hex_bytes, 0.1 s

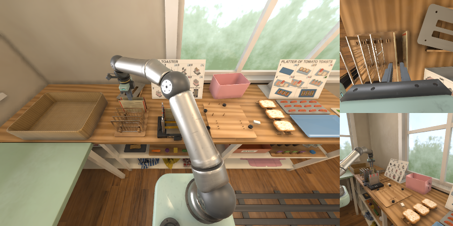R -254 500 550, 0 100 -1, -1 1 100, 19. Base. Camera 1481, 0 77 64, 100 0 0

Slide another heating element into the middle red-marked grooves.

800800800800800800D34800800800
